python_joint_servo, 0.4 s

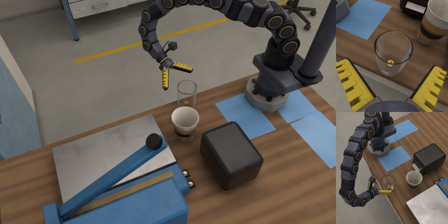R joints 19 25 17 14 11 35 18, 312 -132 848, -30 82 -48, 94 35 0, 88. Camera 641 561 1597, -24 -59 -77, -92 40 -2
arm.servo_j([0.340, 0.440, 0.303, 0.237, 0.186, 0.617, 0.318])
arm.gripper.move(0.088)

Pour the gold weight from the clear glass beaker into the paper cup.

arm.servo_j([0.313, 0.470, 0.303, 0.249, 0.244, 0.599, 0.268])
